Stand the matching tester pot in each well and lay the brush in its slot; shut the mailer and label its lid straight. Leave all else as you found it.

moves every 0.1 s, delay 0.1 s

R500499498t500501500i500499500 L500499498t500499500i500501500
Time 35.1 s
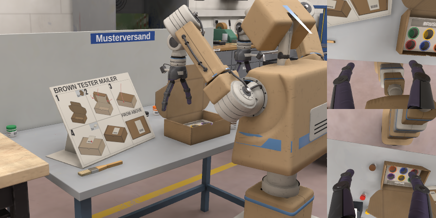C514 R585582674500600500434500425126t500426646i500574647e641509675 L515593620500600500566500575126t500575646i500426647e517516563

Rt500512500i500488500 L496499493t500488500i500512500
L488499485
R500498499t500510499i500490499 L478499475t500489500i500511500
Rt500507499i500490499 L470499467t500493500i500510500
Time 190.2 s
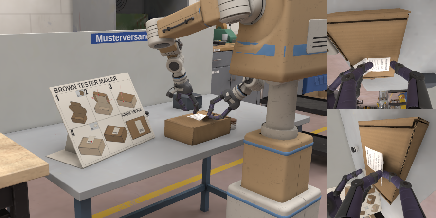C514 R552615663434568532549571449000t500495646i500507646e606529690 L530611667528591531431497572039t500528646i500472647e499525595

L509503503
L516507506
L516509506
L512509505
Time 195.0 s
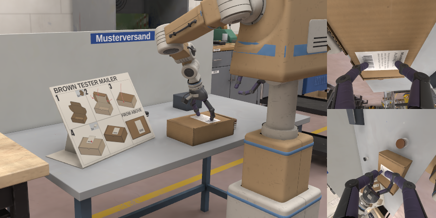C514 R584589678434568532549571449013t500485646i500514646e632517712 L546617667531591529435497576062t500540646i500461646e507531600

hold
Li500500501
hold
hold
R499498498
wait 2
Rt500495500i500505500 L500493498
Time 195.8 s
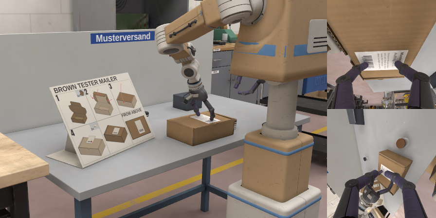C514 R584589678434568532549571449013t500485646i500514646e632517712 L546617667531591529435497576062t500539646i500461646e507531600

Rt500487500i500514500 L498484496
L490477491
Rt500492500i500509500 L479477482
L471480476e473485477
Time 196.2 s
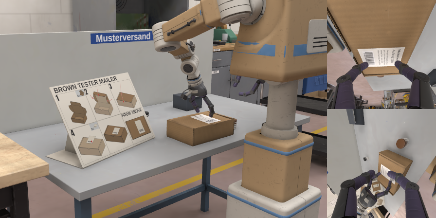C514 R584589678434568531549571449033t500474646i500524647e632517712 L544611665530591529435497576062t500540646i500461647e503528598

Re501500500 L465482472e472484472
L464483472
L466484473
L472485477
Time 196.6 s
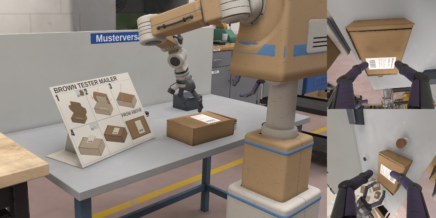C514 R584589678434568532549571449039t500472646i500528647e633517712 L530604654530591530435496576062t500540646i500461647e491522586

L480490483
L490494491
L497497497
hold
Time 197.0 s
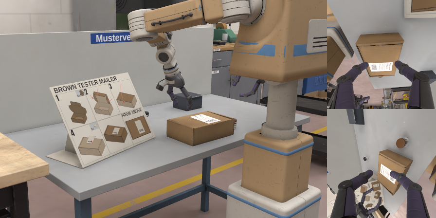C514 R583589678434568532549571449039t500472646i500528647e633517712 L521599647530591530435497576062t500540646i500461647e486518577

hold
hold
hold
hold
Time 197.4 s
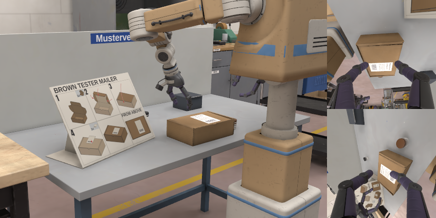C514 R584589678434568532549571449039t500472646i500528647e633517712 L521599647530591529435497576062t500540646i500461647e486518577

hold
hold
hold
hold
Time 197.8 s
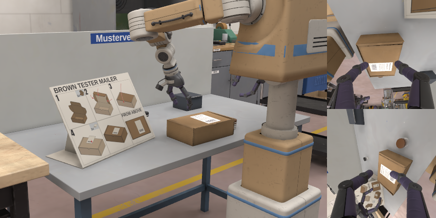C514 R584589678434568532549571449039t500472646i500528647e633517712 L521599647530591529435497576062t500540646i500461647e486518577

done
